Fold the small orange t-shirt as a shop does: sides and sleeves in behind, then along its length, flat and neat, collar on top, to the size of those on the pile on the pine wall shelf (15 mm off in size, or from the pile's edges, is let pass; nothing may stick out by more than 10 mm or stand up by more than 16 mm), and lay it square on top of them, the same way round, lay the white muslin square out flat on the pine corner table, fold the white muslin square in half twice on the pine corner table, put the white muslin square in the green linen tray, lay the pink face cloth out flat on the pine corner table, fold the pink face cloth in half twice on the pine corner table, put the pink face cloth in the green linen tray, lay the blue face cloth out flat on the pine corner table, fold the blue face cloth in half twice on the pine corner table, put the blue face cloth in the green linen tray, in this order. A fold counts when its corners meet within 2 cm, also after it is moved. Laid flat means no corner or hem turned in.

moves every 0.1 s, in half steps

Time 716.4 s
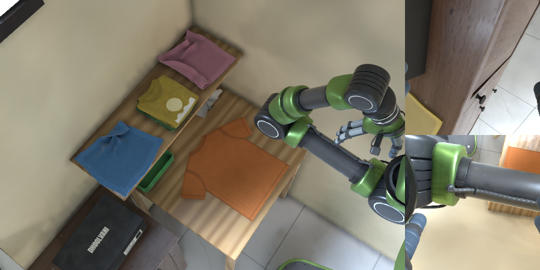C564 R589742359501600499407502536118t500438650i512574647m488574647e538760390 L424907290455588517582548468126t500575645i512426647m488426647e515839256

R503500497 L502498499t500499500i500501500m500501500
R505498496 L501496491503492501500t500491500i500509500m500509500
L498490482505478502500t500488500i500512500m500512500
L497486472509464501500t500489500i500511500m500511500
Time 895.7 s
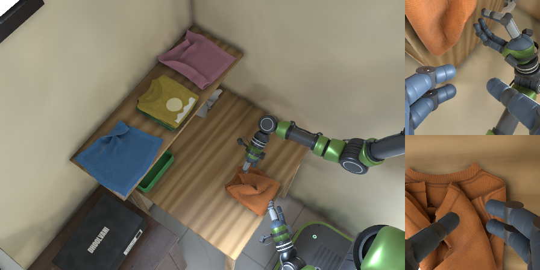C564 R528912413486597481556524579027t500478646i512522647m488522647e620847396 L547890364494540592455417533028t500522644i512476646m488477646e622842265

R499482498503488501500 L448502526476500468500t500502502i500501501m500500501
R497486497504484501500 L446506529478498467500t500495499i500504499m500504499
R496492493508478499500 L445506531479498469500t500505502i500498501m500497501
R495496491508474497500 L446508533477498470500
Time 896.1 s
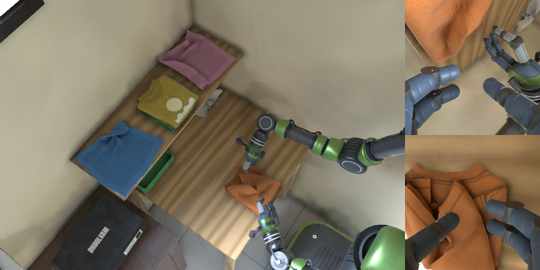C564 R528910413487597482550522584027t500477646i512522647m488522647e618847396 L539892368502551586441431542023t500520644i512479646m488480646e617846269

R494498489509470497500 L446508533477500470500
R492498490509470497500 L444508534477500470500
R495500491510470499500 L445510536477498470500
R495500491508470499500 L445514536477498470500
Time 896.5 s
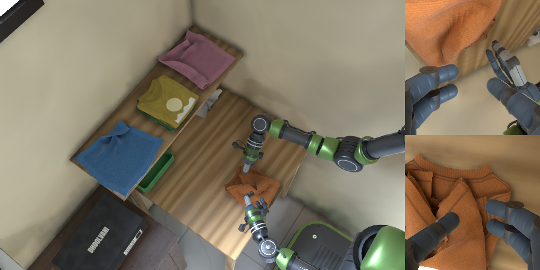C564 R527910412491598485536517592027t500477646i512522647m488522647e614845397 L530893373511560579431447550029t500524646i512477646m488477647e607850275

R495500491508468499500 L448518539475498470500
R495500491508468497500 L448522541474498473500
R493500492509470497500 L450526545472496474500
R493500492509470497500 L450530546473496476500
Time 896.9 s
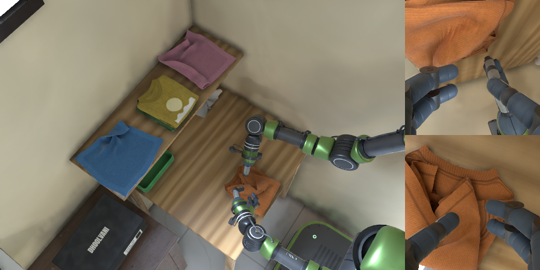C564 R525910411495599488520513597027t500477646i512522647m488522647e609843398 L522897380520568571424465555030t500524646i512477646m488477647e595853283

R494500489510470499500 L451532548473496476500
R494498489510470499500 L449532549473498476500
R495500491508470499500 L453532548473498477500
R494498489508470497500 L456532545475498481500
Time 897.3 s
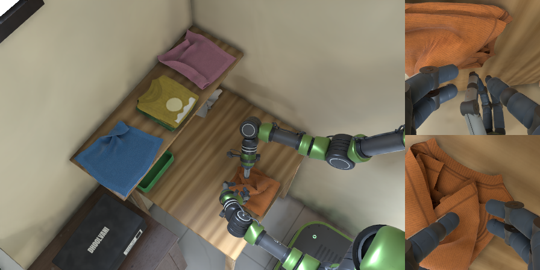C564 R524910409497600493504507600027t500477646i512522647m488522647e605841398 L514903387529574561420484558030t500524646i512477646m488477647e581854292

R495500491509468497500 L464534542478498484500
R495500491509468497500 L471536537481498487500
R495500491510468499500 L478538535484498491500
R495498491508472499500 L485536530487498494500
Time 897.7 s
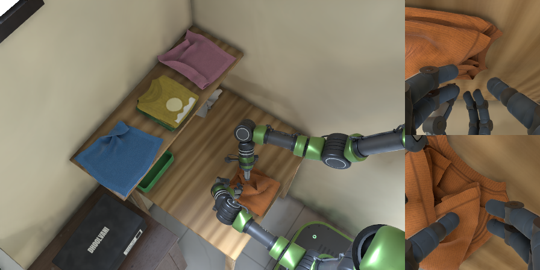C564 R523910408499600497489503599027t500477646i512522647m488522647e601839397 L509908393534577554419496558030t500524646i512477646m488477647e571852300

R497498492506480498500 L491526522
R498498494504488499500 L498514511496500499500
R501498497
hold
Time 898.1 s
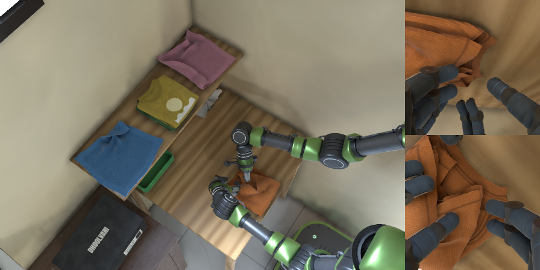C564 R522910407500600500479500598027t500477646i512522647m488522647e599837397 L508912396536579550418500558030t500524646i512477646m488477647e568851304

hold
hold
hold
R502506499 L500504500
R502514499 L500508500
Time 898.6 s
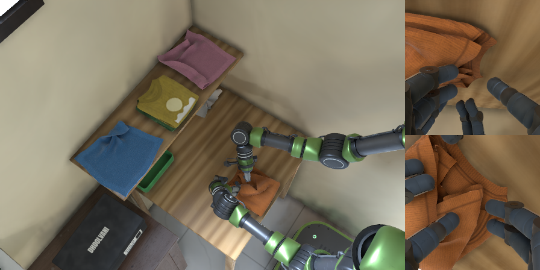C564 R523911407500600500478500598027t500477646i512522647m488522647e599837397 L508913396536579550419500558030t500524646i512477646m488477647e568851304

R501520497 L502512499
R499520498 L502514499
R499522498 L502514499
R500520500 L502514499
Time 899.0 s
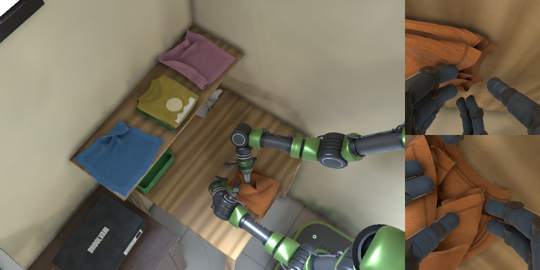C564 R522914407500600500478500598027t500477646i512522647m488522647e598836397 L508915396536579550419500558030t500524646i512477646m488477647e567851304

R500522500 L502514499
R500522500 L502514499
R499522498 L502514499
R501522497 L502514499
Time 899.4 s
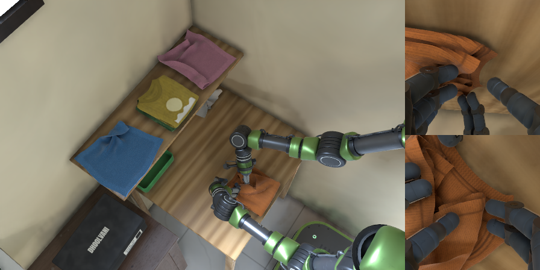C564 R522918407500600500478500598027t500477646i512522647m488522647e596835397 L508917396536579550419500558030t500524646i512477646m488477647e567851305

R501522497 L502514499
R502520499 L502514499
R502514499
hold
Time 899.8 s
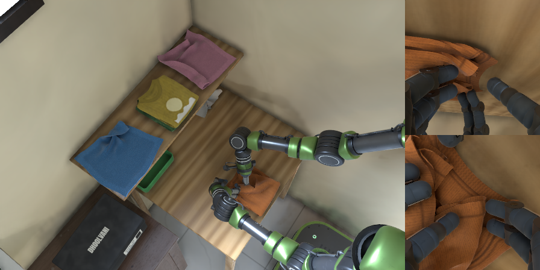C564 R522921407500600500478500598027t500477646i512522647m488522647e594834398 L508920396536579550418500558030t500524646i512477646m488477647e566851305

R502502499
L502500499
hold
Rt500499500
Li500500501
hold
Rt500505500i500495500m500495500
hold
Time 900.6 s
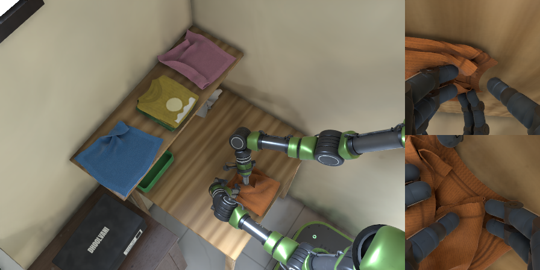C564 R522922407500600500478500598024t500479646i512520647m488520647e594834398 L508920396536579550418500558030t500524646i512477647m488477647e566851305

Rt500506500i500495500m500495500
Rt500506500i500495500m500495500
Rt500506500i500495500m500495500
Rt500506500i500495500m500495500
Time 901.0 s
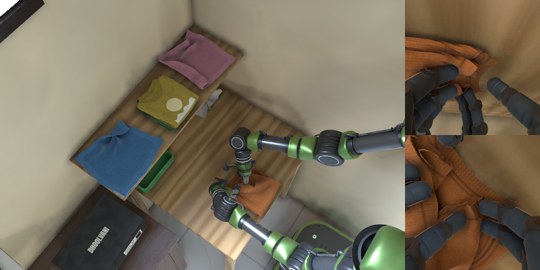C564 R522922407500600500478500598012t500486646i512514647m488514647e594834398 L508920396536579550418500558029t500524646i512477647m488477647e566851305

Rt500506500i500495500m500495500
R501498497t500506500i500495500m500495500 Li500500499
Rt500506500i500495500m500495500
Rt500506500i500495500m500494500
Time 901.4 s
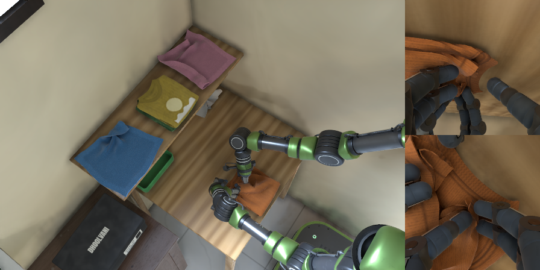C564 R522922407500600500478500598001t500492646i512510647m488510647e594834398 L508920396536579550418500558029t500524646i512477646m488477647e566851305

Rt500506500i500494500m500494500 Li500499500
Rt500507499i500494499m500493499
Rt500503499i500493499m500492499
Rt500503498i500492499m500492499
Rt500517492i500488495m500488494
Rt500529484i500480489m500480489
Rt500538475i500473483m500473483
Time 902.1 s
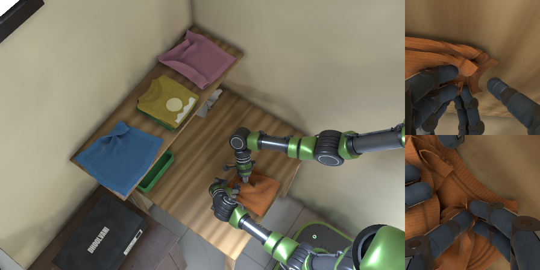C564 R522922407500600500478500598000t500492647i512505648m488507648e594833398 L508920396536579550418500558030t500524646i512477646m488477647e566851305

Ri500474484 Li500499501
R504500499
Rt500534476
hold
R503500497
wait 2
R503500497 Li500500501
Li500500501
Li500501500
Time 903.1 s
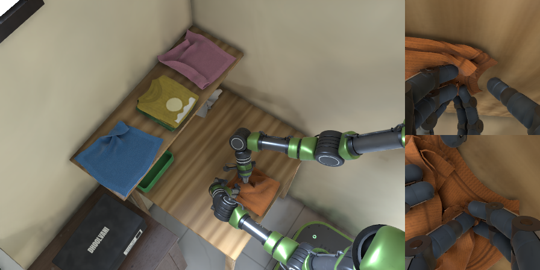C564 R522922406500600500478500598000t500494647i512504647m488506648e594834398 L508920396536579550419500558029t500524646i512477646m488477647e566851305

Li500500499
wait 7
Li500499501
hold
hold
hold
hold
hold
hold
R503492503500502500500
R504486507500506500500
R505482509500508500500
R504478511501510502500 Li500500499
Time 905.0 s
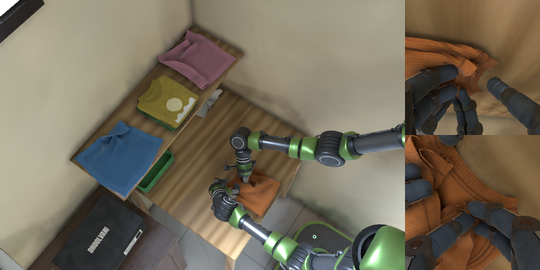C564 R522921407500600500480500598000t500494646i512504647m488506648e596835398 L508920396536579550418500558030t500524646i512477647m488477647e566851305

R504478511501510502500
R504478511500510500500
R506478511500510500500
R504478511500508500500 Li500500501
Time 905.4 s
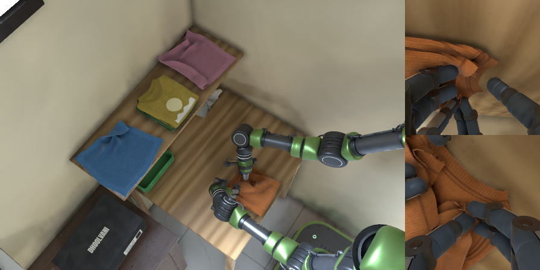C564 R522917409500600500486500599000t500494646i512504647m488506648e598836398 L508920396536579550418500558030t500524646i512477646m488477647e566851305

R503484508500506500500
hold
hold
hold
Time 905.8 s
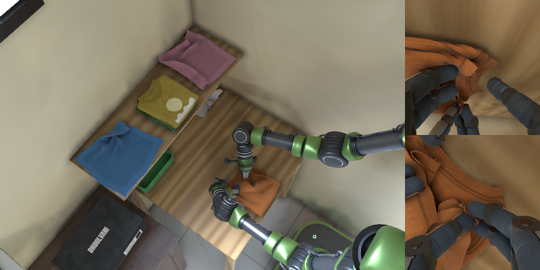C564 R523916410500600500488500599000t500494646i512504647m488506648e599837398 L508920396536579550418500558029t500524646i512477647m488477647e566851305

hold
hold
hold
hold
hold
hold
hold
hold
hold
hold
hold
Li500499500
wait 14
Li500501500
Li500501500
Li500501500
Li500499500
R505498502496506501500
R509496508495512504500
R513494513491520505500
R514494516489524506500
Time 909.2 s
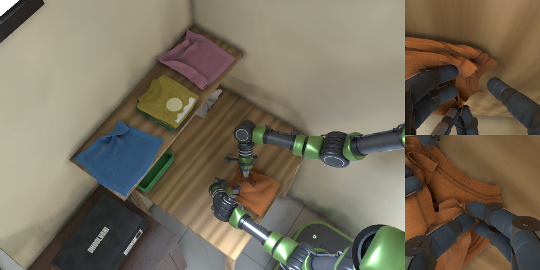C564 R523915411499600498493502600000t500494646i512504647m488506648e601838399 L508920396536579550418500558030t500524646i512477646m488477647e566851305

R514492516489526506500
R514494516487526505500
R516494516487524505500
R516494516487524505500 Li500500501
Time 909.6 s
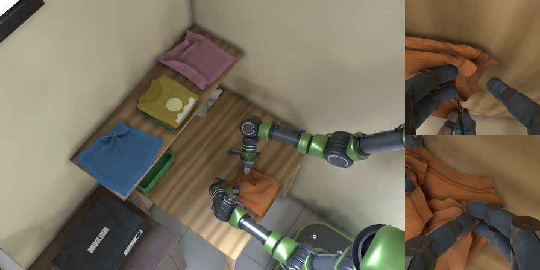C564 R525914413495600492507509599000t500495646i512504646m488506648e605840400 L508920396536579550418500558030t500524646i512477646m488477647e566851305

R516494516489526506500 Li500500501
R514492516489526506500
R514492516489526506500 Li500500499
R517494518487526505500
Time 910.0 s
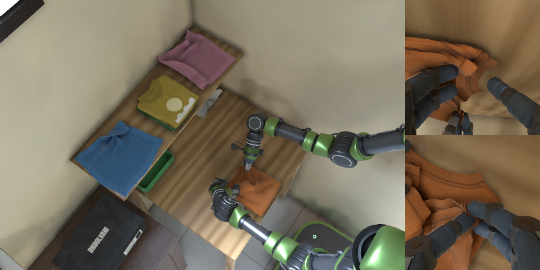C564 R527914416491599486520515597000t500495646i512504646m488506648e610843400 L508920396536579550418500558029t500524646i512477647m488477647e566851305

R517496518487524505500
R520498514487524505500
R522500514486524503500i500476486 Li500500501
R522500514486524503500
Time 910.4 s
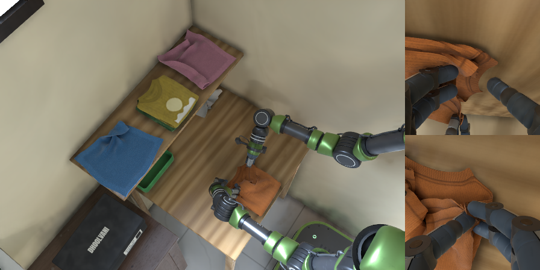C564 R530913418487597481532523592000t500495646i512504646m488506648e615845401 L508920396536579550418500558030t500524646i512477646m488477647e566851305

R523502513484524503500
R523504513484524501500
R522502514484524501500
R522504514485524501500t500533477
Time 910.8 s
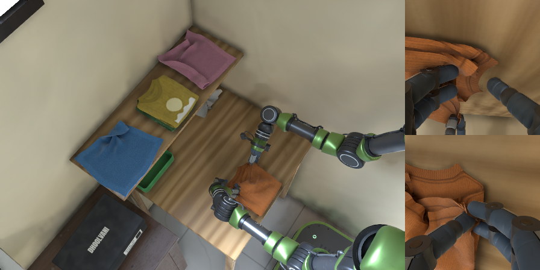C564 R533914421483595474544531585000t500495646i512504646m488506648e619846401 L508920396536579550418500558029t500524646i512477647m488477647e566851305

R523504513485524501500
R523504513486522503500
R523502513484522503500
R523502513484522503500
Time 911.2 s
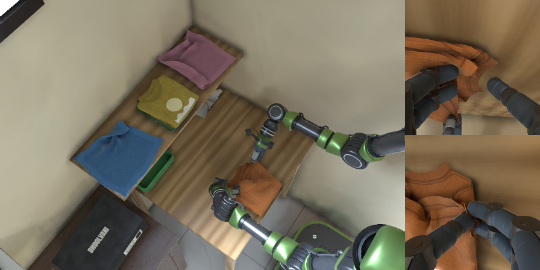C564 R536914423479593469553538576000t500495646i512504646m488506647e623847401 L508920396536579550418500558029t500524646i512477647m488477647e566851305

R518502511488520502500 Li500499500
R513500506492512501500
hold
hold
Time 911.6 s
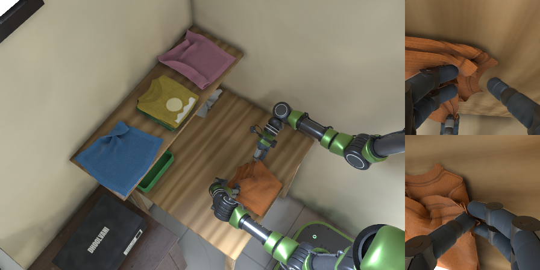C564 R538915424475591466559542569000t500495646i512504646m488506647e625848400 L508920396536579550418500558030t500524646i512477647m488477647e566851305

hold
hold
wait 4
R503500503501502497500
R506502506503504497500
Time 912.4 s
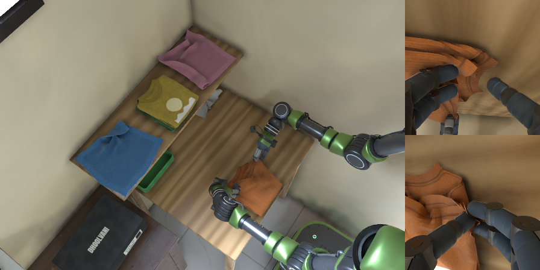C564 R538915424476591466560542569000t500495646i512504646m488506647e625848400 L508920396536579550418500558030t500524646i512477647m488477647e566851305

R508502510504506494500
R510504511506506494500
R508504512506506494500
R508504512506506494500
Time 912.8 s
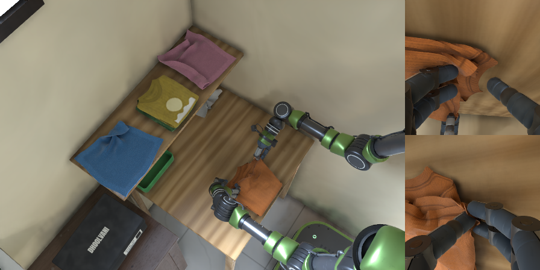C564 R540916426478592469563538568000t500495646i512504646m488506647e626848400 L508920396536579550418500558030t500524646i512477647m488477647e566851305

R509504514506506494500
R509502514508506491500
R511502513508506491500
R510502511506506494500
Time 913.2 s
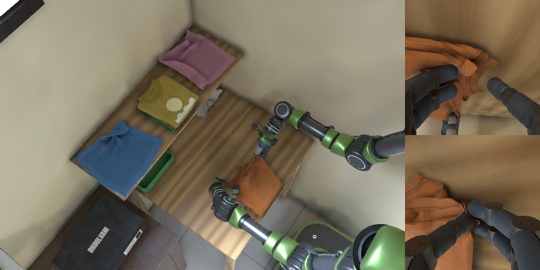C564 R541916429481594473567532567000t500495646i512504646m488506647e626849400 L508920396536579550418500558030t500524646i512477647m488477647e566851305

hold
Li500500499
R503500501501502497500
hold
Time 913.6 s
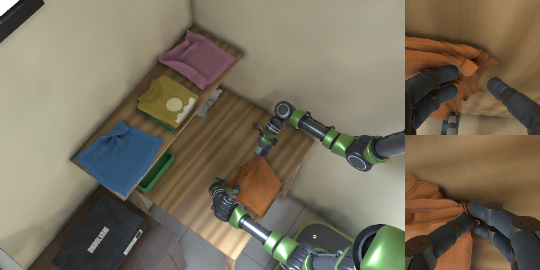C564 R542917430482595475568531566000t500495646i512504646m488506647e627849399 L508920396536579550418500558029t500524646i512477646m488477647e566851305

hold
Li500500501
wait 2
R499502503504498499500
R498506505508496497500
R496508508509494495500
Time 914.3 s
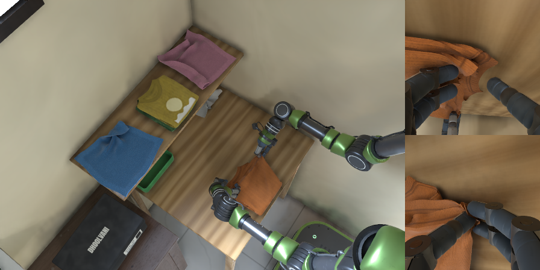C564 R541917430483596476568529567000t500495646i512504646m488506647e626849400 L508920396536579550418500558029t500524646i512477647m488477647e566851305

R496510508511494494500
R495510510511494494500
R494510508513494494500
R496512508513492494500
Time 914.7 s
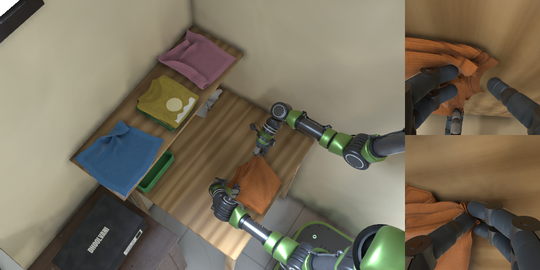C564 R541919432487597481567523571000t500495646i512504646m488506647e624848401 L508920396536579550418500558029t500524646i512477647m488477647e566851305

R496512506513492494500
R496512506513490494500
R494510506511492494500
R498508505508494497500
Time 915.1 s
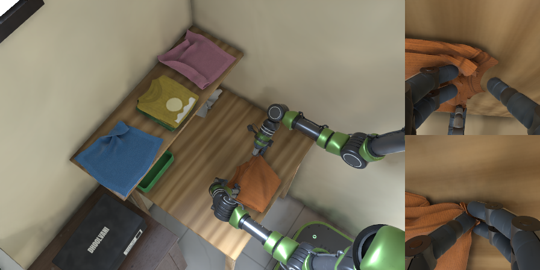C564 R540921433491599487564516575000t500495646i512503646m488506647e622847401 L508920396536579550418500558029t500524646i512477647m488477647e566851305

R499504503
R500500500502498499500
Li500499501
hold
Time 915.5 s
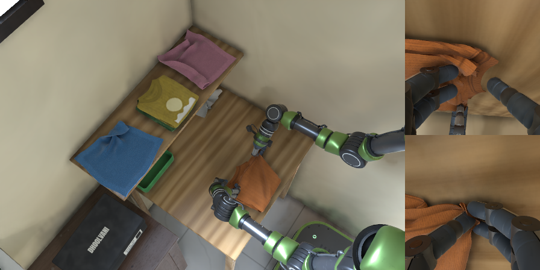C564 R539922434492599488563514576000t500495646i512503646m488506647e621847402 L508920396536579550418500558030t500524646i512477647m488477647e566851305

hold
Rt500529480i500480488m500477486
R503498501t500512491i500495495m500492494
Rt500490498i500512499m500509498
Rt500482500i500518501m500515500 Li500500499
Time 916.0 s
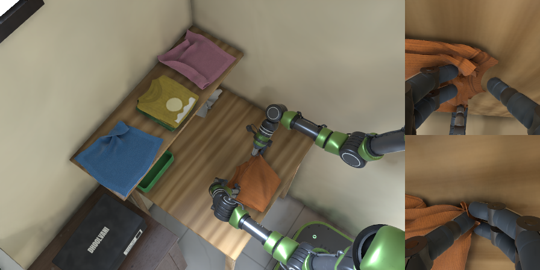C564 R539922434492599488563514576000t500492644i512507645m488509645e621847402 L508920396536579550418500558030t500524646i512477647m488477647e566851305

Rt500480501i500520502m500517501
Rt500486501m500512501
Rt500495500i500505500m500505500
hold
Rt500501500m500499500
Ri500499500
Rt500501500
R502498499 Li500499501
hold
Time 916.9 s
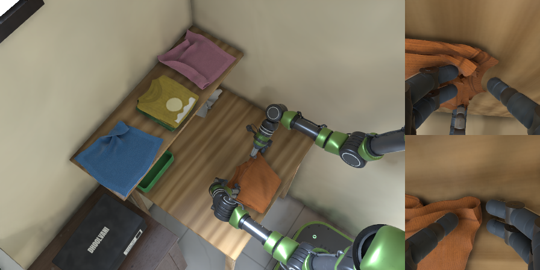C564 R540922434492599488563514576028t500477645i512522646m488522647e621847402 L508920396536579550418500558030t500524646i512477647m488477647e566851305

R503498501
hold
R503498501
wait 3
R503492497
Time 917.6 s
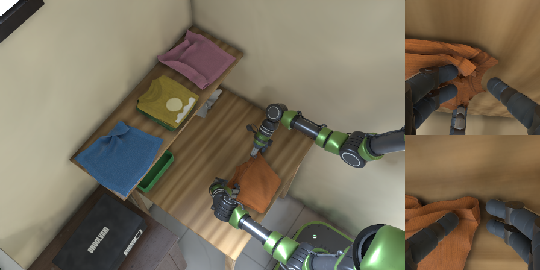C564 R540922434492599488563514576028t500477645i512522646m488522647e621846402 L508920396536579550418500558030t500524646i512477647m488477647e566851305

R502486495
R504482492
R503482490
R501484485502498499500 Li500500499
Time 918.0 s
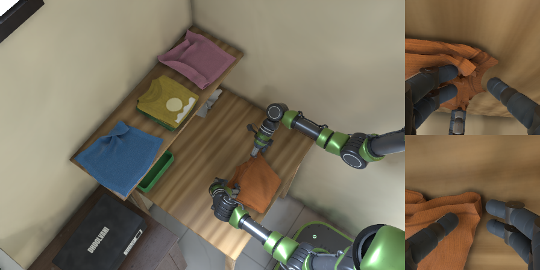C564 R540919433492599489563514576028t500477645i512522646m488522647e622847401 L508920396536579550418500558030t500524646i512477647m488477647e566851305

R498484482504498499500
R494484477506496498500
R494484475505496496500
R494484475505496496500 Li500500501
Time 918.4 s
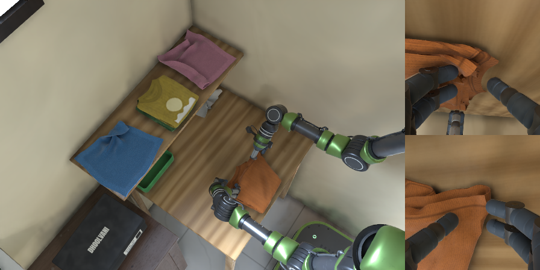C564 R539917430493599491562511578028t500477645i512522646m488522647e623848399 L508920396536579550418500558030t500524646i512477646m488477647e566851305

R496484476505496496500
R498490482
hold
R500496494
